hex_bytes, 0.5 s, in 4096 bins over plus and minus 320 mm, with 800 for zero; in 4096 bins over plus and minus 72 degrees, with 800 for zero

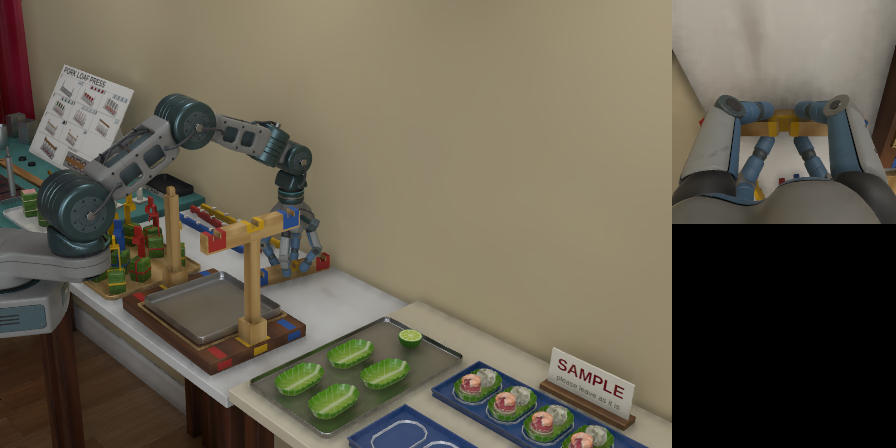R -79 842 1731, 0 100 0, -98 0 18, 45, tips 0 -31 158, 32 0 158, 0 33 157, -32 0 157. Base. Camera 879, 1 39 92, 100 -3 0

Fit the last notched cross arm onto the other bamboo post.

8017FE80D7FD806800E4F80084C7DA7908007C58007967CE86E8007C8800800800
